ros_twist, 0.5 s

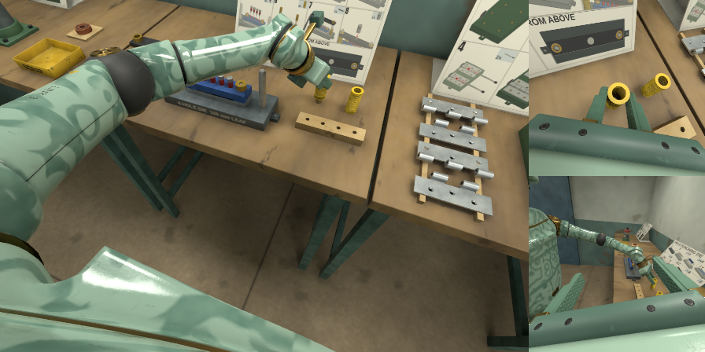R 453 -259 1231, 2 100 -9, 95 1 30, 110. L 718 104 924, 61 -35 -71, -50 -87 0, 30. Base. Camera 143 27 1330, 51 21 -84, 38 -92 0

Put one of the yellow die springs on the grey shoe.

right_twist: {linear: {x: 0.000, y: 0.000, z: 0.000}, angular: {x: 0.00, y: 0.00, z: 0.00}}
right_gripper: {position: 0.110}
left_twist: {linear: {x: -0.043, y: 0.048, z: 0.185}, angular: {x: 0.01, y: 0.00, z: -0.26}}
left_gripper: {position: 0.024}
cmd_vel: {linear: {x: 0.000, y: 0.000}, angular: {z: 0.000}}
